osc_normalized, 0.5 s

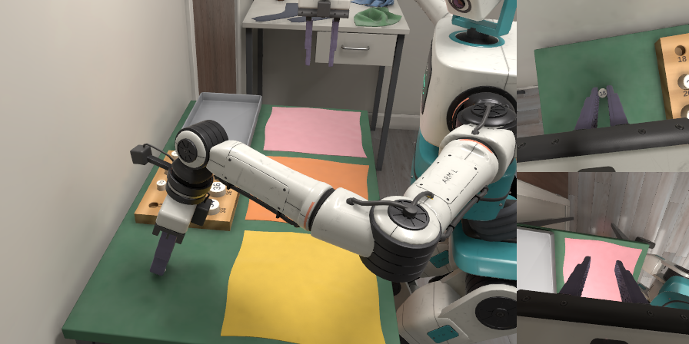R 414 -236 998, -1 9 -100, -98 -18 0, 50. L 544 473 871, 34 6 -94, 17 -98 0, 17. Base. Camera 200 1015 1468, 25 -80 -55, -95 -30 0

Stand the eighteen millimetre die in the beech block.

[0.000, 0.000, 0.000, 0.000, 0.000, 0.000, 0.22, 0.011, -0.015, 0.200, 0.000, 0.000, 0.000, 0.82, 0.000, 0.000, 0.000]
